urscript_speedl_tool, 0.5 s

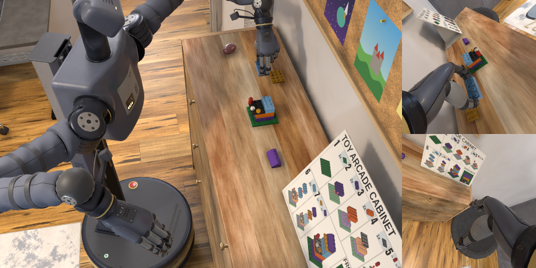R -170 911 469, 0 100 0, 98 0 -22, 96, tips 15 -12 123, 21 106 124, 4 106 125, -13 107 122, -28 104 102. L 175 1085 1228, -1 100 1, -15 -1 99, 58, tips 15 -9 124, 24 -82 125, 7 -83 125, -9 -41 57, -21 -41 52. Base. Camera 1187, -3 77 64, 100 4 0

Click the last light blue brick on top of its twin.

speedl(in_tool([0.000, 0.000, 0.000, 0.00, 0.00, 0.00]), a=5) # right
rq_move(0) # right
set_thumb([0.000, 0.000, 0.000]) # right
set_index([0.000, 0.000, 0.000]) # right
set_middle([0.000, 0.000, 0.000]) # right
set_ring([0.000, 0.000, 0.000]) # right
set_little([0.000, 0.000, 0.000]) # right
speedl(in_tool([0.015, -0.240, -0.017, 0.01, 0.00, -0.02]), a=5) # left
rq_move(138) # left
set_thumb([0.002, 0.000, 0.000]) # left
set_index([0.000, 0.000, 0.000]) # left
set_middle([0.000, 0.000, 0.000]) # left
set_ring([-0.001, -0.004, -0.004]) # left
set_little([0.000, 0.000, 0.000]) # left
set_base([0.000, 0.000, 0.000])
